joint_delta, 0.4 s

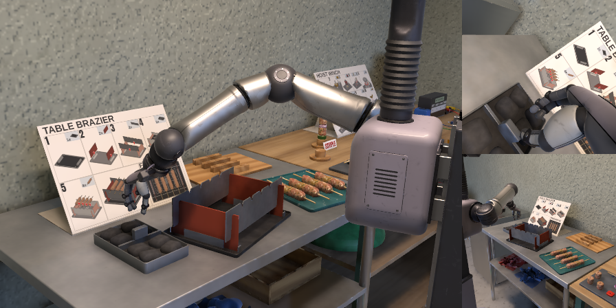R joints 114 -3 43 70 -88 -50 88, 619 53 114, 0 0 -100, 98 -22 0, 25, tips 13 21 105, 20 58 106, 6 58 105, -8 34 55. Torso joints 786. Base. Camera -79 1080 641, 39 -87 -30, -91 -41 2

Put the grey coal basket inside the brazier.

R482490483498486517523501t500500500i500500500m500500500r500500500 B500500500
